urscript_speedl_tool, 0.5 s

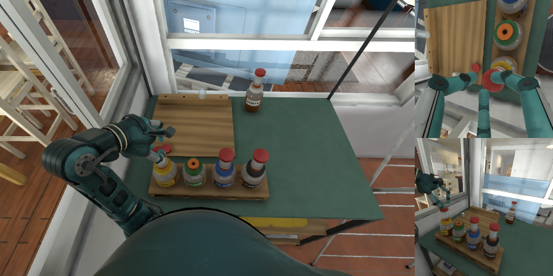R -143 469 302, 21 90 38, -44 44 -78, 26, tips 0 -21 153, 19 11 152, -19 11 153. Base. Head -8 55. Camera 729, 0 82 57, 100 0 0

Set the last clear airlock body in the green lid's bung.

speedl(in_tool([-0.019, -0.112, -0.004, 0.07, -0.05, -0.09]), a=5)
rq_move(166)
set_thumb([0.000, -0.023, 0.000])
set_index([0.020, 0.010, 0.001])
set_middle([-0.020, 0.011, 0.001])
set_base([0.000, 0.000, 0.000])
set_head([0.00, 0.00])
